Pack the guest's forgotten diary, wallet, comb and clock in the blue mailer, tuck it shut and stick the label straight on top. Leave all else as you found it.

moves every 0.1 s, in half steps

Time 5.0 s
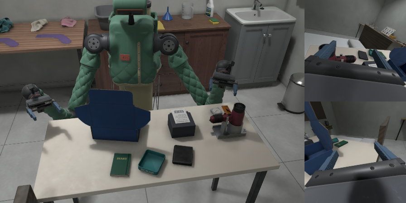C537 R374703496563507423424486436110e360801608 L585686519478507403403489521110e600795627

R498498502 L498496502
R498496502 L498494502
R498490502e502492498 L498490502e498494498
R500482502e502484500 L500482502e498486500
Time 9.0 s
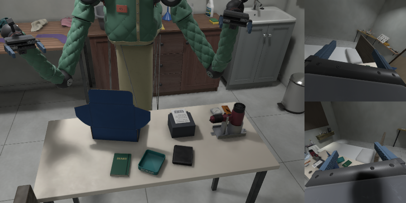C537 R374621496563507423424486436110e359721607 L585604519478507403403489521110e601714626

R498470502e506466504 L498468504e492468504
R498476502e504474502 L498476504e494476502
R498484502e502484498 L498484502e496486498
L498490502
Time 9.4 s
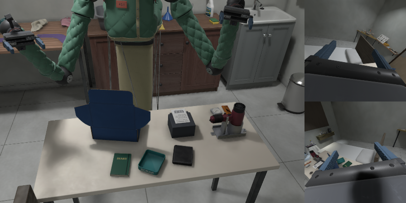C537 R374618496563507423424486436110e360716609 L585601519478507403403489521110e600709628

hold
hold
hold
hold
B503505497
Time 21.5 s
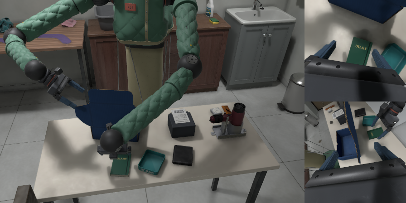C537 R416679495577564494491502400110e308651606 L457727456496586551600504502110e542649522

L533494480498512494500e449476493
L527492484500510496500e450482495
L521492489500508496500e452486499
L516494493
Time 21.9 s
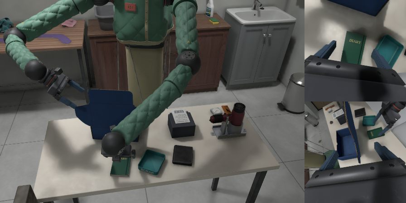C537 R416679495577564494491502400110e308651606 L463726452502586550600500495110e540644520

L510494497
hold
hold
hold
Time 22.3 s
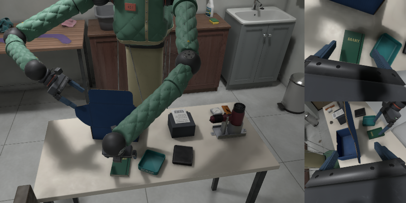C537 R416679495577564494491502400110e308651606 L464726451503587550600500494110e540644520

L501504510
L501512518
L500528528
L498538534
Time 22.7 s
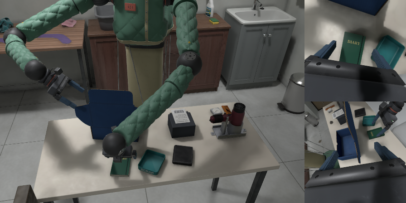C537 R416679495577564494491502400110e308651606 L463730455503587550600500494110e541645521

L498544530
L499542522
L501532512
L502522506
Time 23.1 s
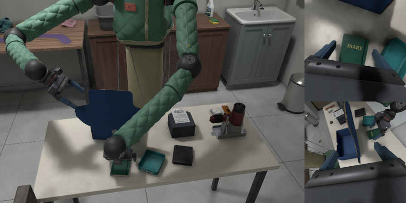C537 R416679495577564494491502400110e308651606 L463739458503586550600500494110e542650522

L502510502
L502502502
hold
L504496504500500500460
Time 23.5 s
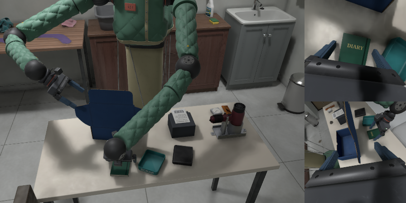C537 R416679495577564494491502400110e308651606 L463740458503586550600500494110e541651523

L504496504500500500460
L502496502498500500460
L502498502498500500474
hold
hold
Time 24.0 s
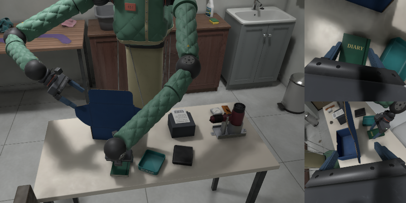C537 R416679495577564494491502400110e308651606 L463740458503587550600500494080e541651523

L502498504500500500500
hold
hold
L502486504
L504472504
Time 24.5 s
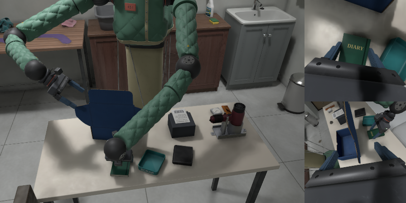C537 R416679495577564494491502400110e308651606 L463740458503587550600500494080e541651523

L506448502500498500500
L510430505500494500500
L529424512500482500500
L551434519500470502500
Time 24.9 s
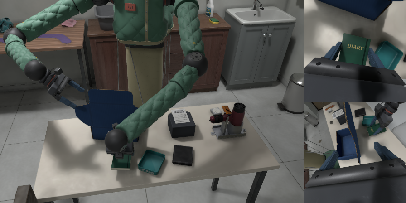C537 R416679495577564494491502400110e308651606 L465728459501587549600499499080e551646521

L564452522500462502500
R504496502 L564468522502460502500
L562478522502460500500
L559480520502462500500
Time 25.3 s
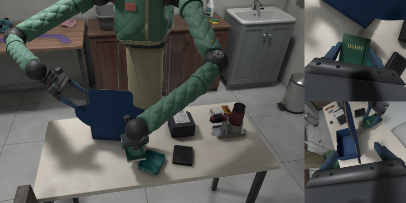C537 R416678495577564494491502400110e308651606 L478720463487587548596500526080e574645524

L561478520500460500500
L562478522500460500500
L562480524500460500500
L558482524500462502500
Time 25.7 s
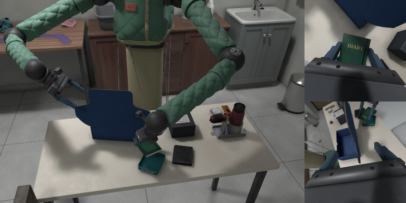C537 R416679495577564494491502400110e308651606 L490717467474587542585500553080e595645531

L554482527500462502500
L550482529500460500500
L546484533500462500500e564494536
L542486535500462500500
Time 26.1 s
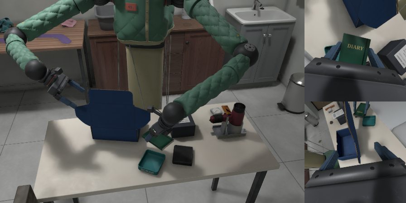C537 R416679495577564494491502400110e308651606 L500714473463587533567500574080e612644541

L539486540500462502500
L537488544502460502500
L533490548502460500500
L527490550500462500500
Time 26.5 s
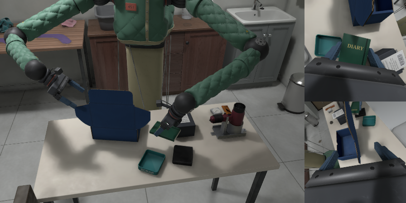C537 R416679495577564494491502400110e308651606 L508712481455587522543500590080e628642551

L520492555500462500500
L516494559500462500500
L510496561500462500500
L506498562500462500500
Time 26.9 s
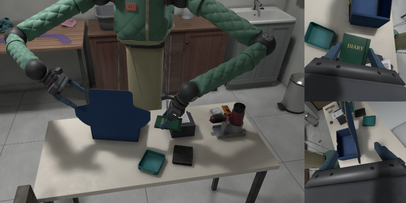C537 R416678495577564494491502400110e308651606 L511711493451587509517500599080e639640562

L498498558500460502500
L491496553500460502500e517498521
L483498545500462500500
L476498540500462500500
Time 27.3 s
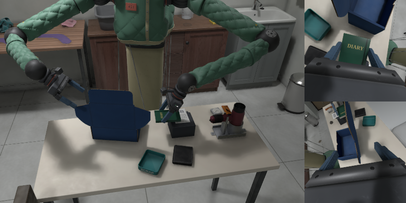C537 R416678495577564494491502400110e308651606 L509711504450587494489500599080e645639568

L470498534500462500500
L466496528500460500500
L459496523500460500500
L455498519500460500500
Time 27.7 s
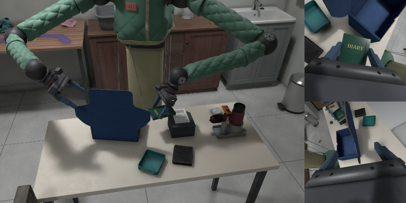C537 R416679495577564494491502400110e308651606 L502711509454587481462500592080e643644568

L453498513500460500500
L449498511500460500500
L444496506500462500500e441546462
L442498504500462500500e433546458
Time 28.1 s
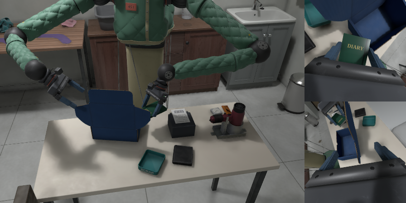C537 R416679495577564494491502400110e308651606 L492711511461587469438500578080e634653563

L438496498500460500500
L438498498500460500500
L436498496500460500500
L438498498498460500500
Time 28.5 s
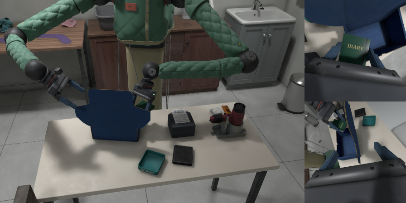C537 R416679495577564494491502400110e308651606 L478711510471587460418499557080e618664555

L438496498498460500500e403544460
L438496498500462500500e399542462
L436496496500462498500e396542467
L438498498500462500500e396542473
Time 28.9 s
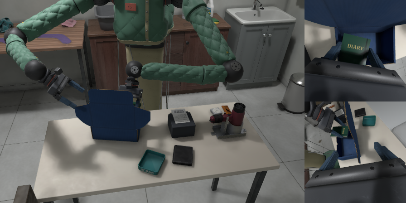C537 R416679495577564494491502400110e308651606 L465711509484587453405500532080e599673548

L444496498498466500500
L454496499500474500500
L468496500500482500500e443508484
L482498501500488500500e465492482
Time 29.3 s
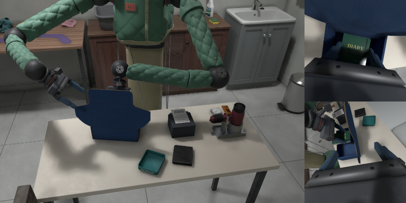C537 R416679495577564494491502400110e308651606 L454711508494587451401500513080e583678545

L494496502e481490487
L500496502500498500500e490496493
hold
hold
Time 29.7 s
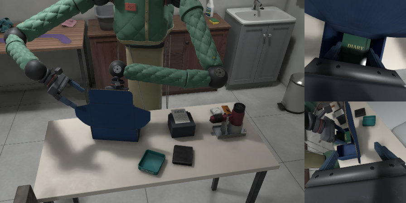C537 R416679495577564494491502400110e308651606 L453711508495587451401500510080e581677543

hold
hold
L502496504
L504494504
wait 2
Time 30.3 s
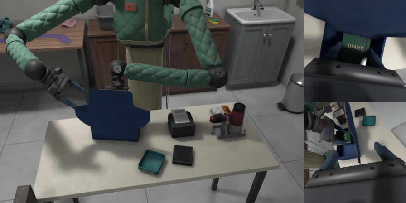C537 R416679495577564494491502400110e308651606 L454711509495587451401500510080e581677543

hold
L500506496
L499516490
L499532482
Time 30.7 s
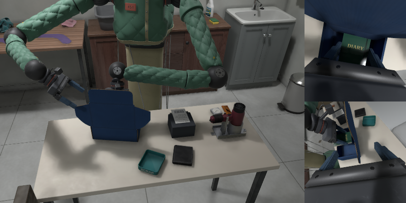C537 R416679495577564494491502400110e308651606 L453713507495587451401500510080e581677543

L498546476498498502500
L499562480
L501572488
L502570494
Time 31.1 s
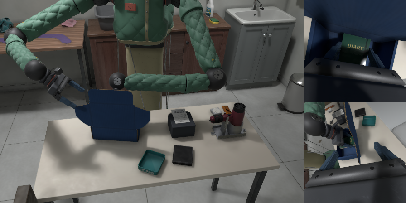C537 R416679495577564494491502400110e308651606 L453727503495586450400500509080e581681546

L502566498
L502550500e490512507
L502536502
L502522502
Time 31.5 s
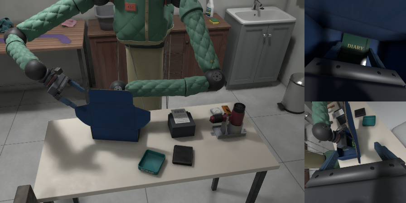C537 R416679495577564494491502400110e308651606 L453737503495586450400500509080e580685548

L502518502500500500518
L502508502
hold
hold
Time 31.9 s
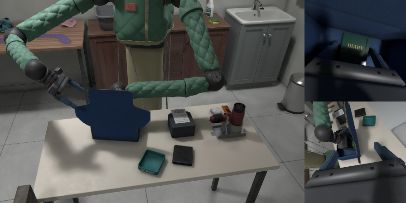C537 R416679495577564494491502400110e308651606 L453739503495586450400500509098e580686549

hold
L502488502
L502474504
L503450508
L503430510
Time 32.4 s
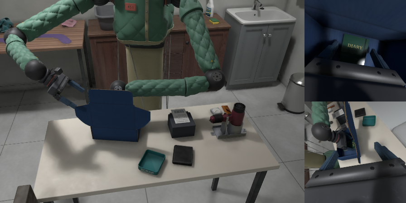C537 R416679495577564494491502400110e308651606 L453735503495586450400500509098e581684548

L507410512
L519402511
L549416507e539460485
L578430501502502500503
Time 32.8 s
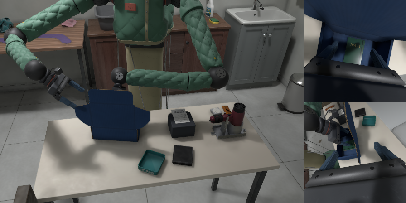C537 R416679495577564494491502400110e308651606 L457717505495586450400499509098e585678545

L602452495
L610464493502502500505
L612472493
L610472493502502500507
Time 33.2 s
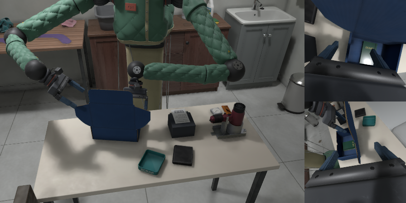C537 R416678495577564494491502400110e308651606 L479709504494587451401499511099e606670550

L609476487e595452538
L613482481500502500500e595448542
L608492471500502500500
L608502461502502500503
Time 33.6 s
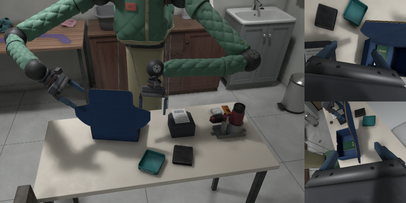C537 R416679495577564494491502400110e308651606 L501705499493587451401499512105e626660560

L601512447502502500500
L590524440
L580534431500502498500e529480520
L569542425500504498500e515488509
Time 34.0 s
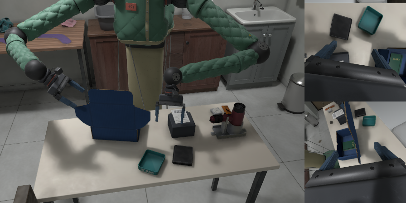C537 R416679495577564494491502400110e308651606 L520710487493588453401500514108e638654568

L559548422e502496500
L553552422502502500500
L544544431
L538538443
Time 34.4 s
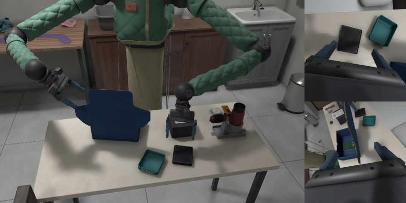C537 R416679495577564494491502400110e308651606 L531721471493588454401500516108e638654568

L528526460
L516514475
L505504490
hold
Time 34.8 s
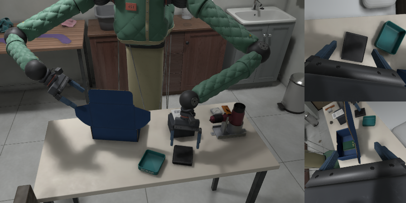C537 R416679495577564494491502400110e308651606 L535725464493588454401500516108e637655568

hold
hold
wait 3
L498496502
hold
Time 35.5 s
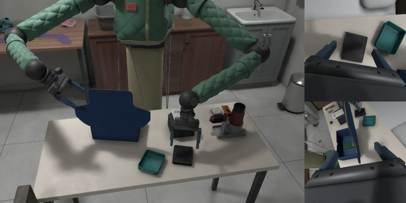C537 R416679495577564494491502400110e308651606 L535725464493588454401500516108e637655568

hold
hold
L500506498
L497516492500502500500
L495532484
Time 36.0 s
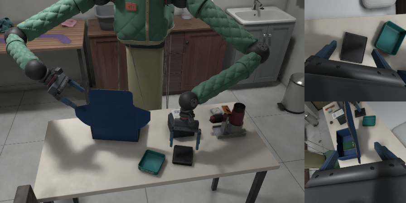C537 R416679495577564494491502400110e308651606 L534727463492588454401500516108e636656567

L492544476
L495548480
L495544490e475520486
L500536498
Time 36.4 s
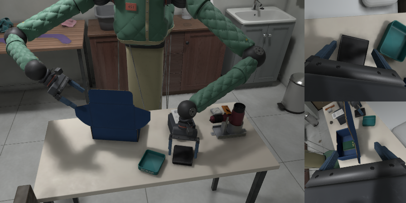C537 R416679495577564494491502400110e308651606 L533737459492588454401500517108e632660565

L502524502
L502510502
hold
hold
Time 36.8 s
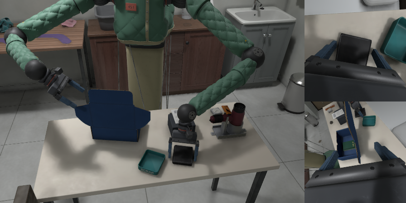C537 R416678495577564494491502400110e308651606 L533740459492588454401500517108e631661565

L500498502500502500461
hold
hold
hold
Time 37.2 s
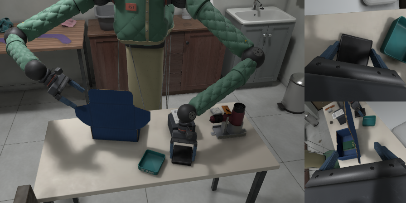C537 R416679495577564494491502400110e308651606 L533740459492588454402500517090e631661565

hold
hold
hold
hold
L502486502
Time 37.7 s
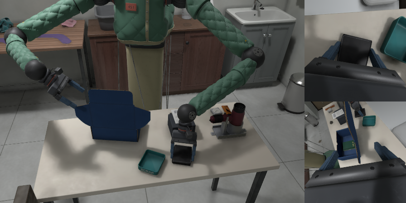C537 R416679495577564494491502400110e308651606 L533740459492588454402500517086e631661565

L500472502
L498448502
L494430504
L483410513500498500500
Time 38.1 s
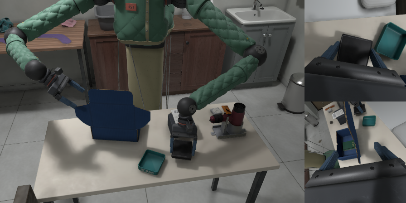C537 R416679495577564494491502400110e308651606 L532729460492588454401500517089e633658565

L467404524e497474480
L453414547e493480480
L448432567500498500500e493492488
L452456589e496504498
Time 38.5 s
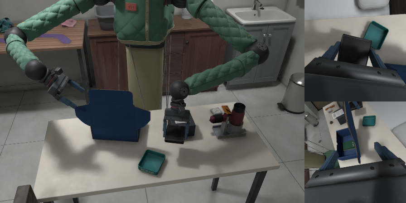C537 R416679495577564494491502400110e308651606 L523713470493588453401500516086e634653563

L460472601500498500500e501512508
L467488610500498500500e505514514
L469494612500498502500e501516512
L461496607500498500500e490522505
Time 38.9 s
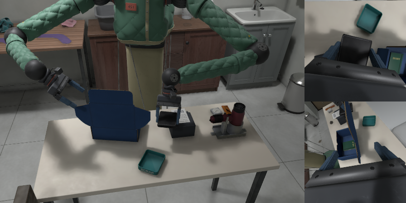C537 R416679495577564494491502400110e308651606 L515711492493588453401500514086e636655566

L446500600502496500500e473534492
L425498581e450542473
L408500566500498500500e429548460
L397498545500498500500e411550450
